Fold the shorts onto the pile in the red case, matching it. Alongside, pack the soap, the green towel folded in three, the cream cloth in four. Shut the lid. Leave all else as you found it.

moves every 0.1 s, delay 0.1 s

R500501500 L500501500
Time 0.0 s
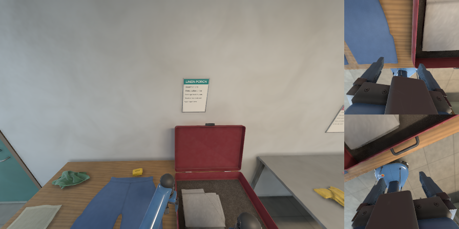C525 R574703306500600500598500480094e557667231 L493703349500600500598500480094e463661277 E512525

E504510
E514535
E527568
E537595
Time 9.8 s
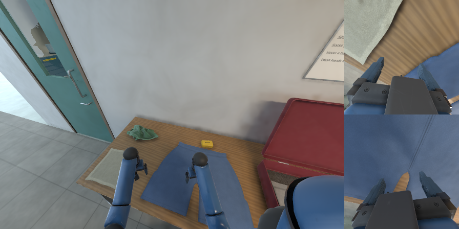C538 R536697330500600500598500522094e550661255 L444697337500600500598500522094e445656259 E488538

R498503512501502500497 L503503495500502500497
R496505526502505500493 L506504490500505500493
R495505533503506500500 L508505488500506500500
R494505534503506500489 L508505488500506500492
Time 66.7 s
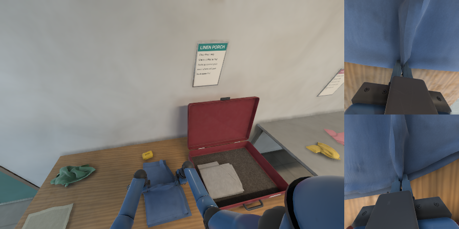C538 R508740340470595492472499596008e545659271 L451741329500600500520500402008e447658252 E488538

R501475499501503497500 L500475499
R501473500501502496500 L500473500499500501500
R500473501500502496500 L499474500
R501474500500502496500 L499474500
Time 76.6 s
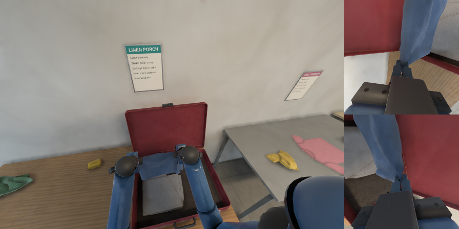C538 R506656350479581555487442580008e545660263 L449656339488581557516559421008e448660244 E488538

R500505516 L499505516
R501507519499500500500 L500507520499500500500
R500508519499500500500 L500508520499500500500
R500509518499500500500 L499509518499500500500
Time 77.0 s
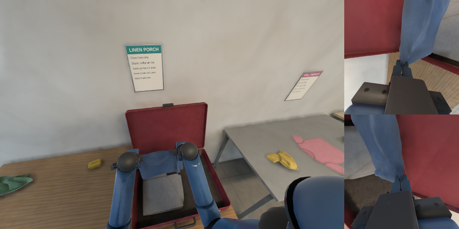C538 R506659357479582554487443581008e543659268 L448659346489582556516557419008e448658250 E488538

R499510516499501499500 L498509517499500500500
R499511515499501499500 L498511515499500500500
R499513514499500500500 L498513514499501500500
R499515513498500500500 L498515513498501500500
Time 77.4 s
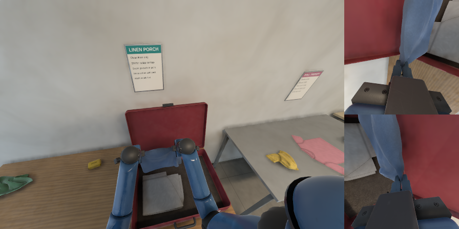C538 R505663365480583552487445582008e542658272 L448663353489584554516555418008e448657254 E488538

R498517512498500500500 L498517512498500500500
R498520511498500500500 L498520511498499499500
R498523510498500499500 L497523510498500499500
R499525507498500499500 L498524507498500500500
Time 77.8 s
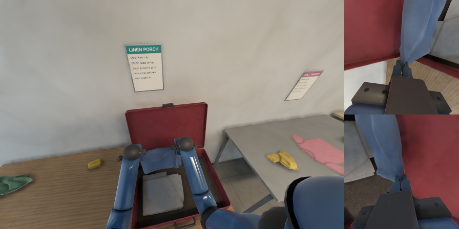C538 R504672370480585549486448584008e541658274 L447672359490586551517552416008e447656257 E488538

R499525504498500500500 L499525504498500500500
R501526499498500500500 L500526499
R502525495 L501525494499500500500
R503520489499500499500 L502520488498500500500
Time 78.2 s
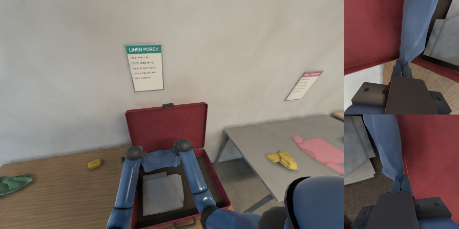C538 R504683371480587546486451586008e543658272 L446683360490587548517549415008e447657255 E488538

R503514483498500499500 L503514484498500500500
R504510478498500499500 L504510479498500500500
R505508476498500500500 L504508475498500499500
R504509477498500500500 L503509476
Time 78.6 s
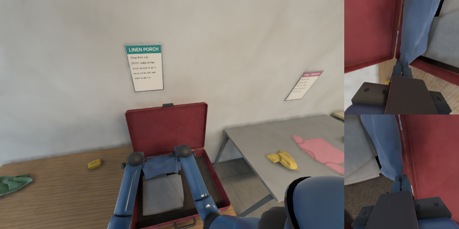C538 R506689364481588544485454587008e545660265 L448689352491589545517546413008e447659248 E488538

R504511480 L503511480499500500500
R504512482499500499500 L503512482498500500500
R503513484498500499500 L503513484
R503514485 L503514485499500500500
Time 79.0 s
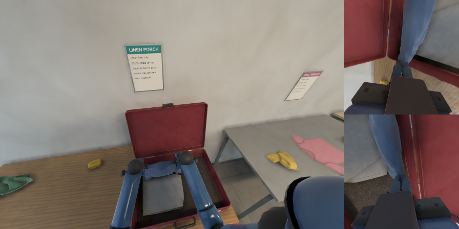C538 R507694355481589542485456588008e548661258 L449693344492590544517544412008e447660240 E488538

R503515485499500500500 L503514485499500500500
R503515486499500500500 L502515486
R503514488 L502515487499500500500
R502509493 L501509492
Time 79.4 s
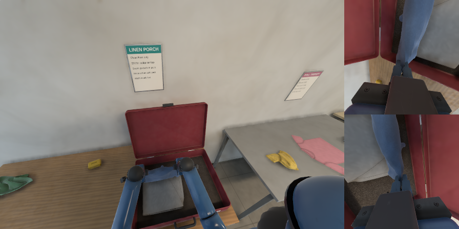C538 R508700349482590540485457589008e550661252 L451700338492590542517543411008e446661234 E488538

hold
R500501500
hold
hold
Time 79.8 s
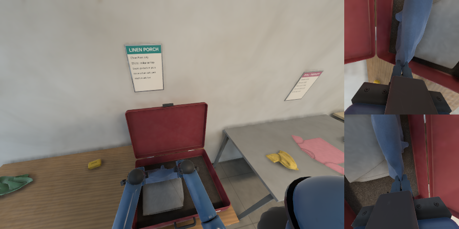C538 R509701348482590540485457589008e550661252 L451701336492590542517543411008e446661233 E488538

hold
hold
L500501500
hold
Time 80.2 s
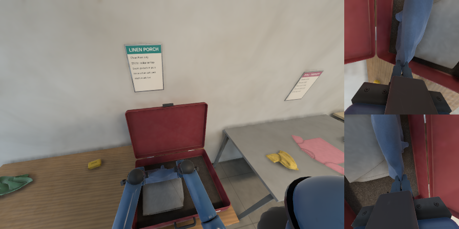C538 R509701348482590540485457589008e550661252 L451701337492590542517543411008e446661234 E488538

hold
hold
R501505494499500500500 L501505493499500500500
R502509487 L501509487
R502512484 L501512485499499500500
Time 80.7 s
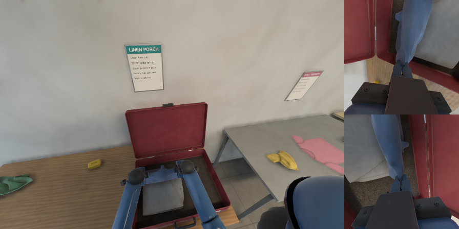C538 R509703346481590539485458590008e551661249 L451703334492591541517542411008e446661231 E488538

R503512484499500499500 L502512485
R503514483 L502513484499500500500
R503514484 L501515483
R503516482499500500500 L502516482499500500500
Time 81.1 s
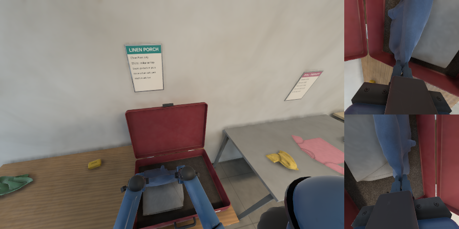C538 R510708339482591538484459590008e554661244 L452708328492591540518541410008e445661225 E488538

R503517482498500500500 L503517481498500500500
R504518481 L503518481
R504519480499500499500 L503519480498500500500
R504519481498500499500 L503520480
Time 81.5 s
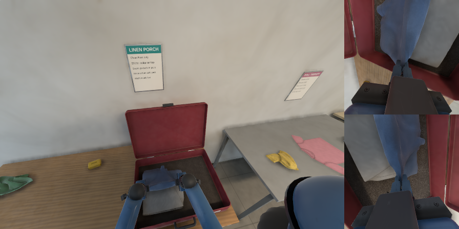C538 R511716331482592536484461591008e557660237 L453716320492592538518539410008e444661218 E488538

R504520481 L503520481498500500500
R503520482499500500500 L503520482
R504519483498500500500 L503519483499500500500
R504518484 L502518483498500500500
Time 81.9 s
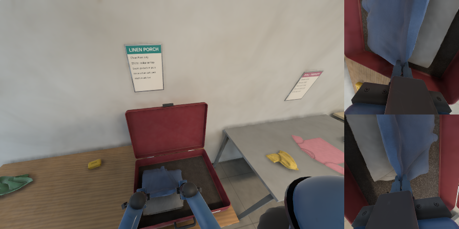C538 R513724323483592534484463592008e560659233 L455724312492593536518537409008e442660212 E488538

R503517484499500499500 L502517484
R503515485499500499500 L502516485
R503515485 L502515486499500499500
R503514486499500500500 L502514486498500499500
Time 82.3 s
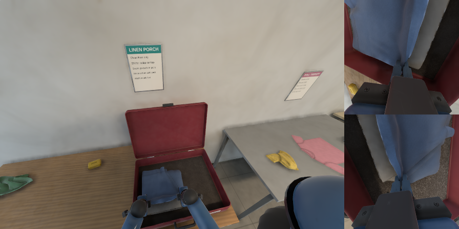C538 R514731317483593532484465592008e563658230 L456731306493593535518536408008e441659209 E488538

R503512488 L502512487
R502508492 L501507492
hold
L500502499
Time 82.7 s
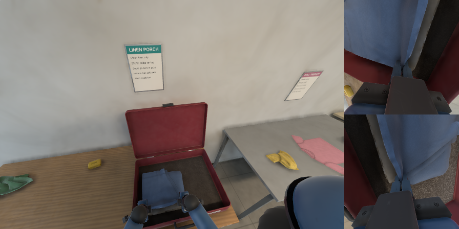C538 R515735313483593532484465592008e564657228 L457735302493594534518534408008e440659207 E488538

hold
hold
hold
hold
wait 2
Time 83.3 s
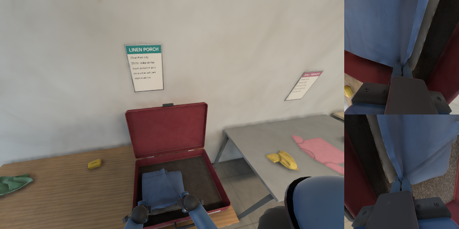C538 R515735313483593532484465592008e564657228 L457735301493594534518534408008e440659207 E488538

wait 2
R501501498499500499500 L500501498
R502500496 L501500496
R502500496 L501500495
R502500496499500500510 L501501495499499500510
L501501496
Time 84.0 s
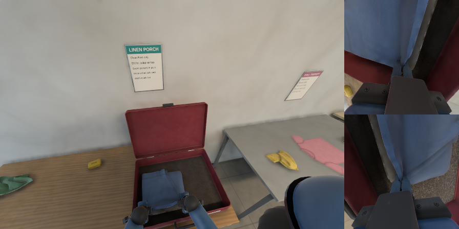C538 R515735311484594531483466593008e565657227 L458735300493594533518534408008e439659206 E488538

R501500499500500500520 L500500498500500500520
R500499499 L500499499
R500498499500500500504 L500498499500500500524
R500498498 L501497498
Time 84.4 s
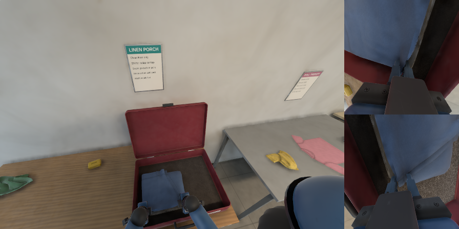C538 R516734311484594531483466593032e565657227 L458734299493594533519534408027e439658206 E488538

R500496497 L501496497
R501494495 L501495496
R501493494 L501493495
R501492493 L502491493
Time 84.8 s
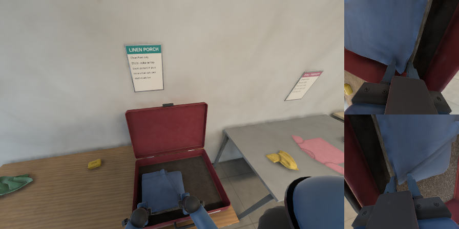C538 R516732309484594531483467593032e567656225 L458732298493594533519534408032e438658204 E488538

R501490492500500500503 L502490491499500500503
R502488492 L501488492
R501485493500500500508 L501485493500500500508
R501481495499500500500 L501481495499500500500
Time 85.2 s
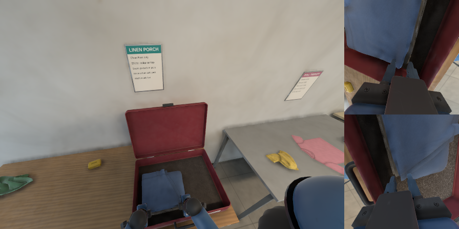C538 R517727306484594531483467593032e570655222 L459727294493594533519533408039e436657201 E488538

R500477498498500500518 L501477498498500500510
R500474500496500499500 L500474501497500500500
R500471502496500499521 L500471503496500499510
R499468504496500499500 L500468504495500499500
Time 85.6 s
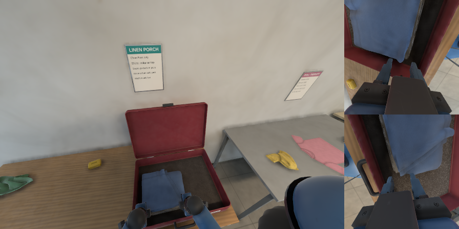C538 R517715305484595527483470594057e569655222 L459716294494595530519530407057e437657201 E488538

R499470505496500499500 L499470504496500499500
R499482503497500499500 L499482503498500500500
L500495501499500500500
hold
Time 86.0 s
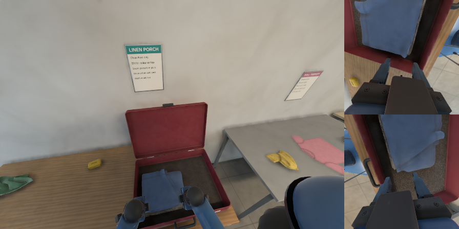C538 R516705306486596523483475595060e566656225 L459705295495597525519526405060e438658204 E488538

hold
hold
hold
hold
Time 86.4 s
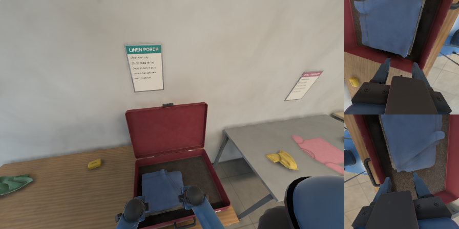C538 R516705306486596523483475595060e566656225 L459705295495597525519525405060e438658204 E488538

R499501501
hold
hold
hold
R504495506501505502500 L486495503500497500503
